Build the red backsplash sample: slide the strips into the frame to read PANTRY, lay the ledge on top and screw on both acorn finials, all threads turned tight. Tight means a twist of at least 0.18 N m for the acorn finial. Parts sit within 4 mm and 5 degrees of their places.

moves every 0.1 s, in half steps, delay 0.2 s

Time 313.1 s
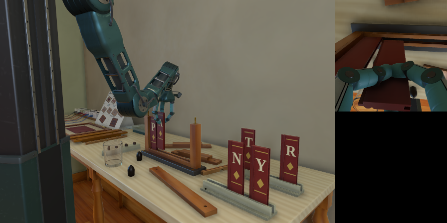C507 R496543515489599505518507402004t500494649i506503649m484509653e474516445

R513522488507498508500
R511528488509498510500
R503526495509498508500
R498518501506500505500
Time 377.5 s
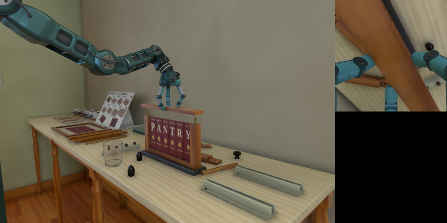C507 R506526506500600500406500534052t500468652i533519652m472516651e444480466

Rm509498498
Rm509498498
Rm509498497
R500500500m509498497
R502504499498500501500m509498497
R502508499496500501500m509499498
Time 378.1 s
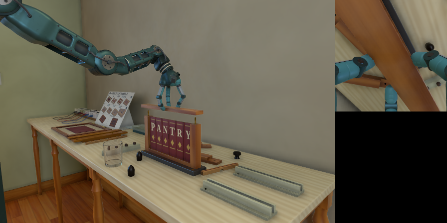C507 R506526506500600500406500534052t500468652i533519652m472516651e444480466

R503514501
R503516501
R500516500
R500512500
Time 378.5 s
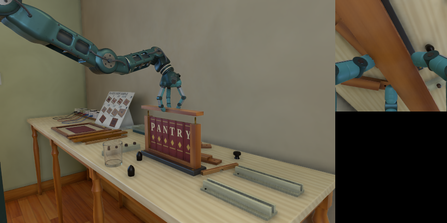C507 R506528506499600499406500534052t500468652i533519652m472516651e444478466

hold
hold
hold
hold
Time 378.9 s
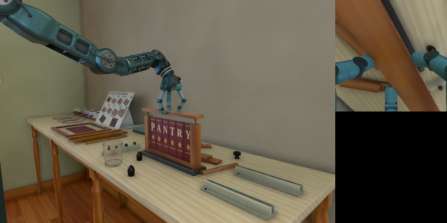C507 R506530506499600498406500534052t500468652i533519652m472516651e444478466

hold
hold
R498498501
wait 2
R498504501
R498512501
R498520501498500501500
R498524501
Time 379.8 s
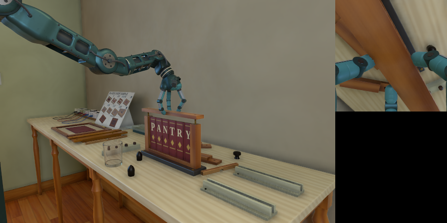C507 R506531506499600499406500534052t500468652i534519652m472516651e444479466

R499520503
R499516503
R499510503
hold
